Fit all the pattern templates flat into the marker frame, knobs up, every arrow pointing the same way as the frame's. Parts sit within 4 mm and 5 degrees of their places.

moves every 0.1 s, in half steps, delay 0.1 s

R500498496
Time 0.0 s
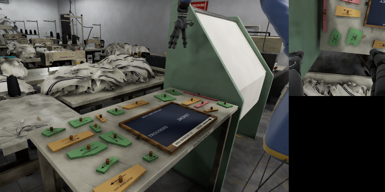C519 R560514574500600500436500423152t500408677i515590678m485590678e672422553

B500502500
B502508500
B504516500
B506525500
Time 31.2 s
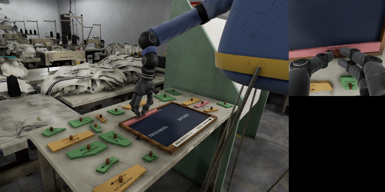C519 R500592460488599503425493434014t500480676i515518678m485515677e581465527

R477446480500508498500
R457452461500514498500
R434470443500520496500e408496472
R422490432498524494500e389506456
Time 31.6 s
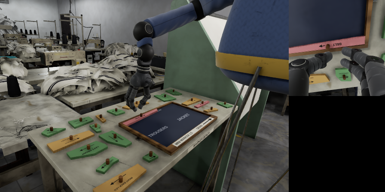C519 R493583455490599504420494440020t500478676i515521678m485520678e573460526

R417496430498524496500e389506450
R417498430498524496500e385482448
R421498430498524496500e388480442
R419494430498526498500e400492439
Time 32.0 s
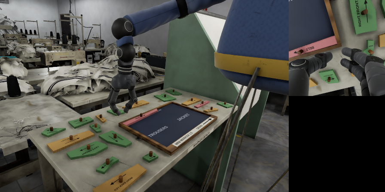C519 R475583440494600504411496455020t500478676i515521678m485520678e548459515

R421498428498526498500e402484435
R419496430498524498500e408484433
R417496432496524498500e422500434
R421500430496526498500e430514433
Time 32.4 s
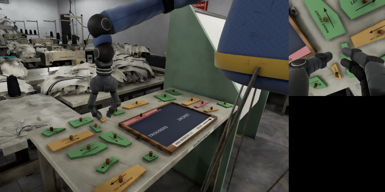C519 R458583426497600503404498473020t500478676i515521678m485520678e525455501

R421498430496526498500e427496429
R420504432498524498500e425486423
R422514434498522500500e437508423
R438520446498518500500e458526439
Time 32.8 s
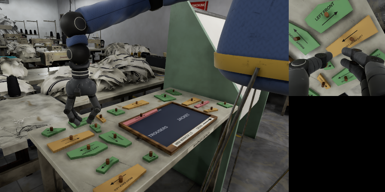C519 R440584412500600501400500492020t500478676i515521678m485520678e509455485

R462520465498512500500e475522460
R481512483500506502500e489514481
hold
R500498498
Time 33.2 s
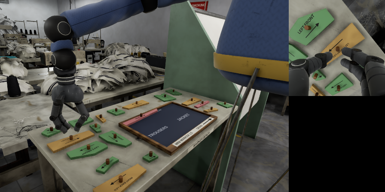C519 R432588405501600500400501500020t500478676i515521678m485520678e502459475

hold
hold
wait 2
R502500498
hold
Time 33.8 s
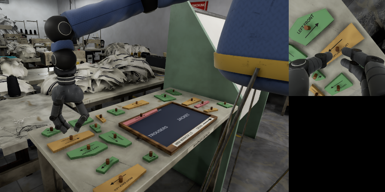C519 R432588405500600500400500499020t500478676i515521678m485520678e502459475

hold
hold
R498508498
R498518498t500504500i500496500m500496500
R500524498t500502499i500498499m500498499
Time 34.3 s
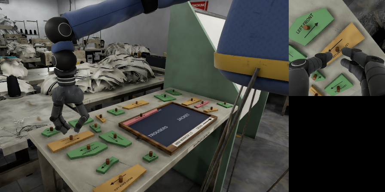C519 R432589405500600500400500500020t500478676i515521678m485520678e502459475

R500526498t500502500i500497500m500497500
R500522496t500502499i500498499m500498499
R500514496t500503499i500497499m500497499
R500506498t500499500i500499500m500499500
